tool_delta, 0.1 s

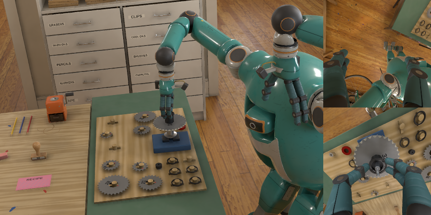R -39 929 1698, 0 100 -3, -24 -3 -97, 35, tips 0 -26 145, 12 26 147, -12 26 146. L 269 622 1127, 0 100 0, -42 0 91, 126, tips 0 75 145, 12 -74 147, -12 -74 147. Base. Camera 1092, -3 47 88, 100 7 0

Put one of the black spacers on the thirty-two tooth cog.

R500498500500500500485t500505498i500497499m500495499 L500500500 B500500500
